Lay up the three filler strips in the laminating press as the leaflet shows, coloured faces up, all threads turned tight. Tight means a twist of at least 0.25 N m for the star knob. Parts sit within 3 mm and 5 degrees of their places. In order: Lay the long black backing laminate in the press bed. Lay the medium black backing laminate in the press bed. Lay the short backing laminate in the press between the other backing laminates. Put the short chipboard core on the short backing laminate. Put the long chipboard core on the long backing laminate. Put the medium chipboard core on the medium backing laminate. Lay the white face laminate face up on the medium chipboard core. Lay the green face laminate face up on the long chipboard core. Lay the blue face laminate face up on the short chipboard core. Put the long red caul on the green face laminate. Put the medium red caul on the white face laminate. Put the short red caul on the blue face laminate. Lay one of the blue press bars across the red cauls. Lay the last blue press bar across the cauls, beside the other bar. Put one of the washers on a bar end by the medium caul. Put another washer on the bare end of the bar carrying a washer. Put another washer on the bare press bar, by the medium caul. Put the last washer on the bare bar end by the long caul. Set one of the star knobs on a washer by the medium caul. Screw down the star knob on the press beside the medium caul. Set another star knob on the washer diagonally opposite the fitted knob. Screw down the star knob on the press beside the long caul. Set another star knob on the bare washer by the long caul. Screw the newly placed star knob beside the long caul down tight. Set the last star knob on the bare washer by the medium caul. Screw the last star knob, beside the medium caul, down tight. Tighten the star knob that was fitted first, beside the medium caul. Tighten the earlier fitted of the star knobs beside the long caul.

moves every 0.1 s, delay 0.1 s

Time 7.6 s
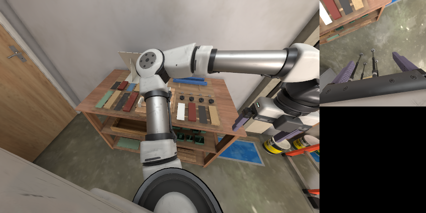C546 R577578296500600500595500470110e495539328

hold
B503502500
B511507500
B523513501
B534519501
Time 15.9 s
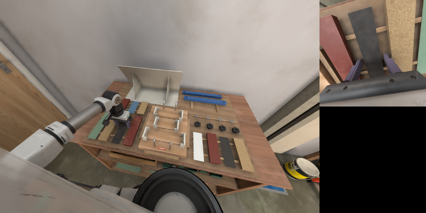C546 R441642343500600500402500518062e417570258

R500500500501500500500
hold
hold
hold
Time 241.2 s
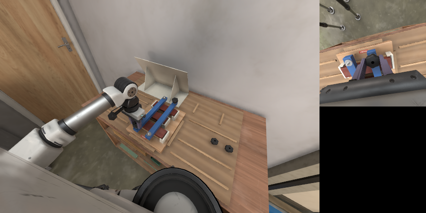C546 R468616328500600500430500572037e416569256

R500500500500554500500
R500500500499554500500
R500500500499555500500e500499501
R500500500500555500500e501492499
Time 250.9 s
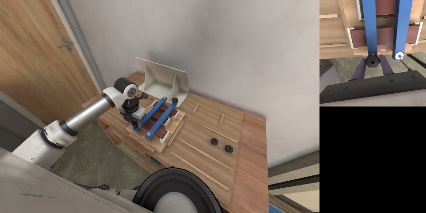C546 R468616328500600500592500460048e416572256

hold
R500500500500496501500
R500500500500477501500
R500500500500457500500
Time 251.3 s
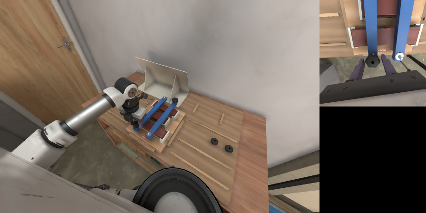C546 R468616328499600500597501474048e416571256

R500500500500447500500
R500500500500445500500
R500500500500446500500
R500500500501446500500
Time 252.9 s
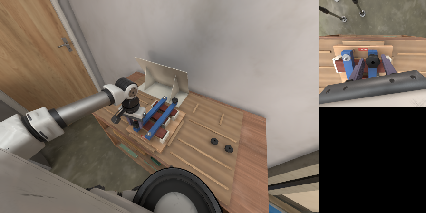C546 R468616328500600500401500513048e421548253

R500500500500446500500e498504499
R500500500501446500500e501498499
R500500500500445501500e499501500
R500500500500445500500
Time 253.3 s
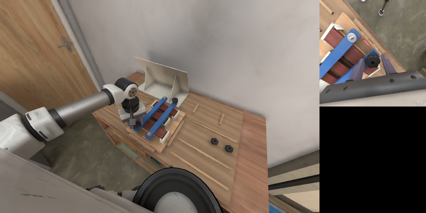C546 R468616328499600500423499436048e420549253

R500500501500446500500e499501500
R499500500500446500500e499503501
R500500500500446500500
R500500500500446501500e500500501
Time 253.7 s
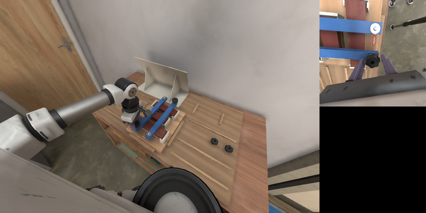C546 R468617328500600500495500400048e421548253

R500500500500446501500e499503500
R500500500500449500500
R500500500500468500500
R500500500500489500500
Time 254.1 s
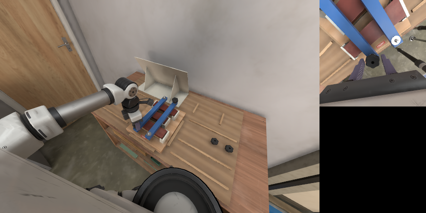C546 R468616328499600500559500419048e421546253

hold
R500500500500500500480
hold
hold
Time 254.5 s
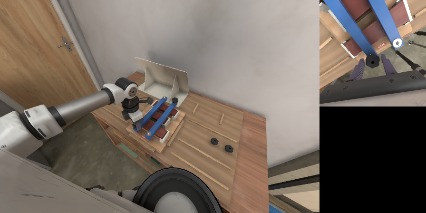C546 R468616328500600500560500420043e422545253

hold
hold
hold
R500500500500504500500
R500500500500523500500
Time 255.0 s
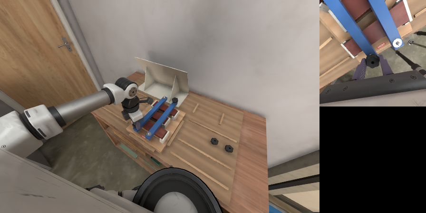C546 R468616328500600500559500420037e421546253

R500500500500543500500
R500500500500553500500e493521502
R500500500500554500500
R500500500500554500500
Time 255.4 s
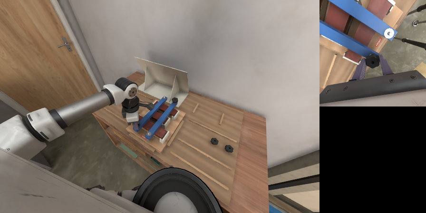C546 R468616328499600500500500400037e419553253

R500500500499555500500
R500500500499555500500
R500500500499554500500
R500500500499554500500
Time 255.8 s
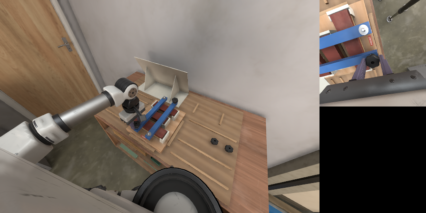C546 R468617328500600500426500432037e417560254

R500500500499555500500e497518504
R500500500499555500500
R500500500499554500500
R500500500499554500500
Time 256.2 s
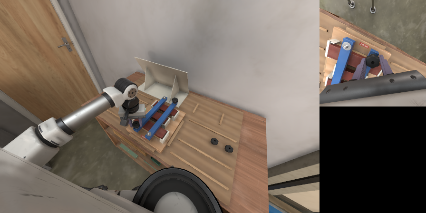C546 R468617328500600500400500508037e416567255

R500500500499554500500
R500500500499555500500
R500500500500555500500e500501500
R500500500500554500500e501492499
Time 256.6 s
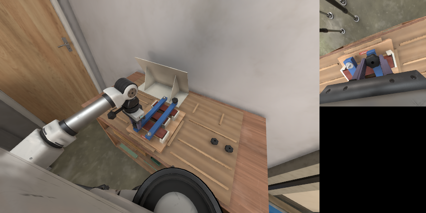C546 R468617328500600500438500579037e416570256

R500500500500554500500
R500500500500555500500
R500500500500555500500e500506502
R500500500500554500500e501491499
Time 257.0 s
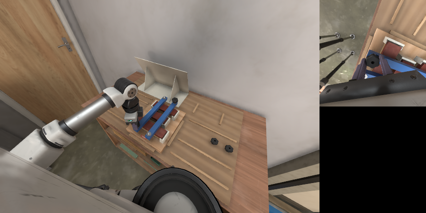C546 R468617328500600500515500599037e416571256

R500500500500554500500
R500500500500554500500
R500500500500555500500e500506502
R500500500500555500500e501491499
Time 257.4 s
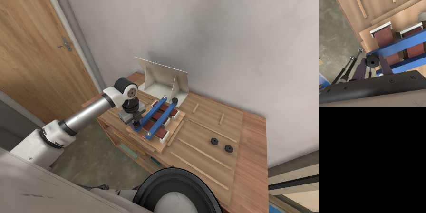C546 R468617328500600500583500556037e416571256

R500500500500554500500
R500500500500554500500
R500500500500551501500
R500500500500532501500
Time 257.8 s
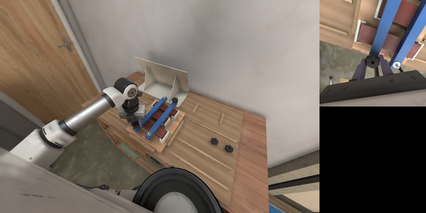C546 R468617328500600500598500478037e416572256

hold
R500500500500502501500
hold
hold
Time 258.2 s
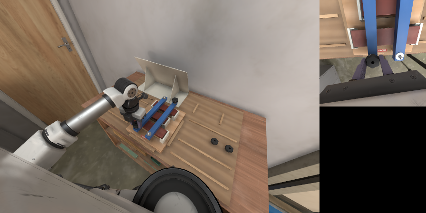C546 R468617328500600500592500460037e416573256

hold
R500500500500500501516
hold
hold
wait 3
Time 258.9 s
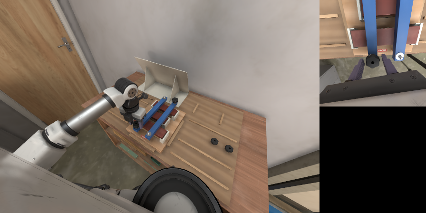C546 R468617328500600500592500460053e416573257

hold
hold
R500488500499500499500
R503477499499497499500
R521476498500484500500
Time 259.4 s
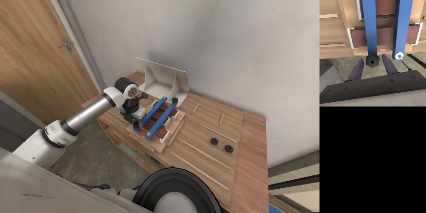C546 R468613328500600499592500461053e416570257

R541481496500469500500e507471522
R554491494500460500500e512466530
R560500493500456500500
R563505493500455500500
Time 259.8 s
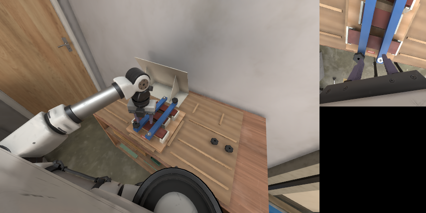C546 R487607326500600500600500508053e421556270

R564507494500454500500
R564508493500454499500
R563509493500455499500
R562510493500455499500e543480549
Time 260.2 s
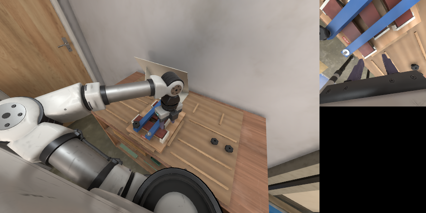C546 R515610324499600500572501569053e436542291

R561510494500456499500e542504555
R561511494500456499500e544526560
R562513494500455500500e552528558
R562514494500454500500e560515547
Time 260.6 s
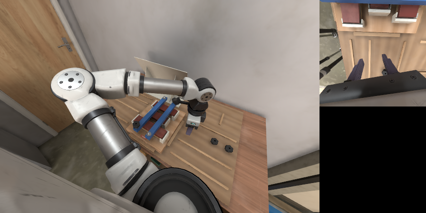C546 R542614322500600499514501599053e456547316

R562514494501455500500e561510538
R556515494501459500500e557508529
R548516495501464499500
R534515497501472499500
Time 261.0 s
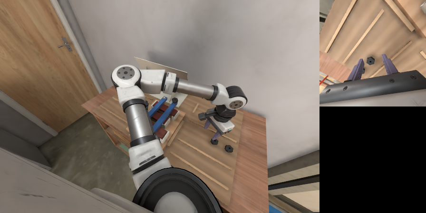C546 R567621319499600499452500588053e481550329

R520512498500481499500
R509507500500491499500
hold
hold
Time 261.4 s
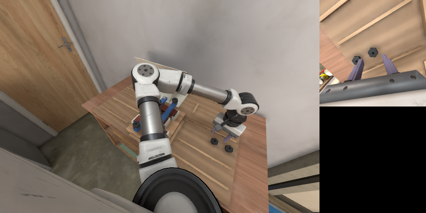C546 R575625319500600499433500574053e487550331

R500500500500500500500
R500501500
R500508500
R500515500
R500521500501500500500
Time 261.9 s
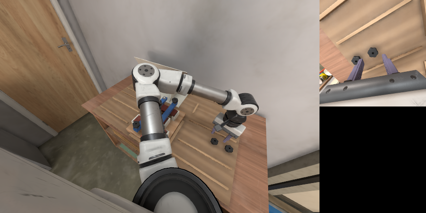C546 R575628319500600499433500574053e488552331

R500524501
R500523500
R500520500
R500515500
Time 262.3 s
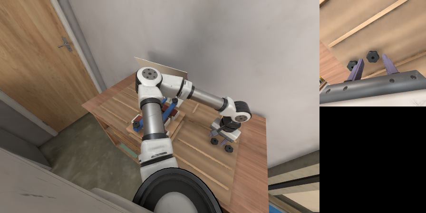C546 R575638319500600500433500574053e490556333

R500510500
hold
R500501500
hold
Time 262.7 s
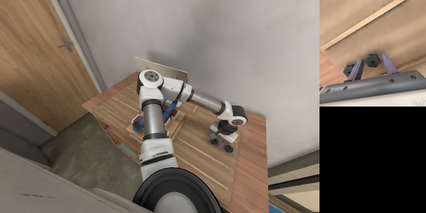C546 R575641319500600500433500574053e490558333

hold
R500500500499500500475
hold
hold
hold
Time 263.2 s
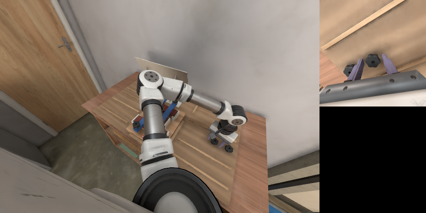C546 R575641319500600499433500574044e490558333

hold
hold
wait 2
R500490500
R499480500501498500500
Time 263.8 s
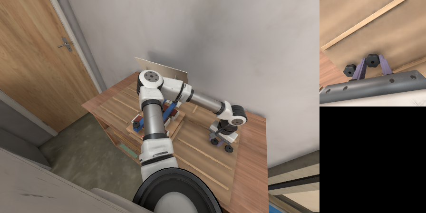C546 R575641319500600499433500574037e490557333

R493470500501492500500
R485465500500484500500
R469468500500471500500e464487486
R454474500500459500500e449497482
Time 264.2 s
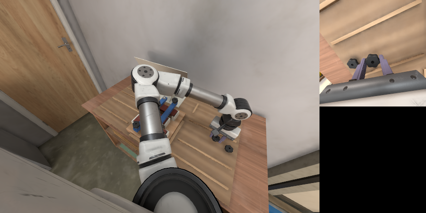C546 R570627319500600501420500560037e480549329

R447479500499453500500e442496475
R445481499499452500500e442500470
R444482499500452501500e443499464
R444483500500452501500e446492456
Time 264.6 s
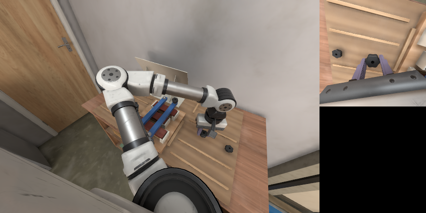C546 R547618318501600501400501495037e454549315

R444484500499452500500e447502453
R443484500499452500500e450507449
R443485500499452501500e457498443
R443485499499452501500e464490436
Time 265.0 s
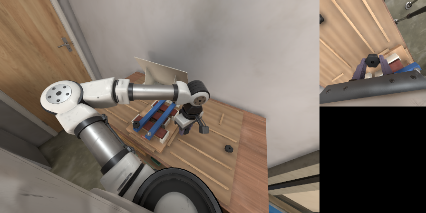C546 R523611318501600500429501430037e433548292

R444485499500452500500e471490432
R444486500500452500500e478491433
R448488501500456501500e486492441
R455491500500462501500
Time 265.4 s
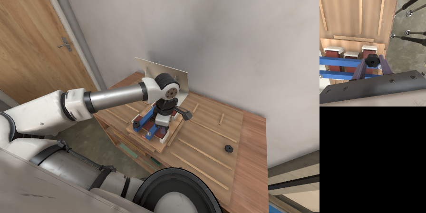C546 R498604317501600501493501400037e423545263

R467495500500472500500
R479497500500482500500
R489499500
R497500500500498500500
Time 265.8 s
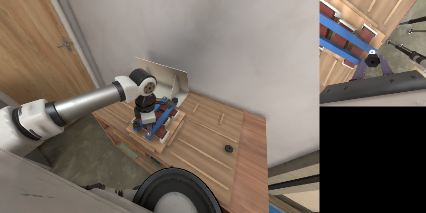C546 R485602317500600501530501405037e422543252

hold
hold
R500508501499500501500
R500515502
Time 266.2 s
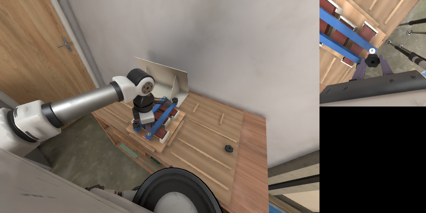C546 R485602317500600501530501405037e422543253

R501518502
R500517501
R500514500
R500510500
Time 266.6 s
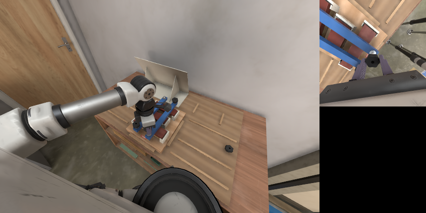C546 R485610317499600500530500405037e422545254

R500505500
hold
hold
R500500500
R501501500
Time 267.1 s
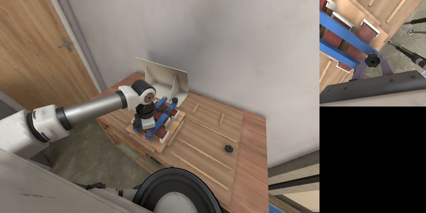C546 R485612317499600500530500405037e422545255

R501503500
R500505500
R499506500
R500505500
